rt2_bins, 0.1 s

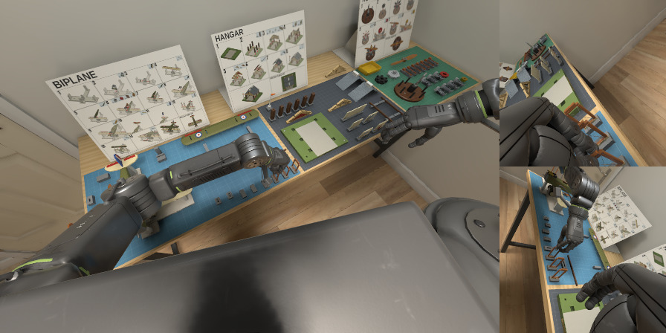R 301 -450 1045, 0 0 -100, 50 87 0, 50, tips 13 8 104, 20 70 105, 5 70 105, -8 34 55, -18 33 50. L 366 -167 873, 0 0 -100, -27 96 0, 0, tips 13 -32 105, 20 -43 106, 6 -45 105, -8 -34 53, -18 -33 48. Base. Head -12 62. Camera 115 -17 1423, 46 -10 -88, -22 -98 0

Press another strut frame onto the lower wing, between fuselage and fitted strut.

0 128 128 128 128 128 128 96 128 128 128 128 128 128 128 128 128 128 128 128 128 128 128 128 128 130 128 128 128 255 128 128 128 128 128 128 128 128 128 128 128 128 128 128 128 128 128 128 128 128
